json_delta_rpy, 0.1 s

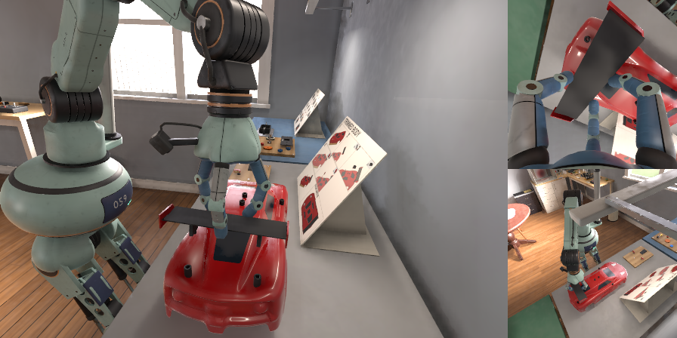R 487 -331 215, 1 -10 -100, 1 100 -10, 55, tips 0 -40 147, 27 20 146, -27 19 146. Base. Camera 559 -661 432, -10 92 -38, 99 13 4

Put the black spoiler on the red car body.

{"arm": {"position": {"x": 0.4, "y": -3.9, "z": -0.6}, "rotation": {"roll": 0.1, "pitch": -0.3, "yaw": 0.3}, "grip": 0.28}}
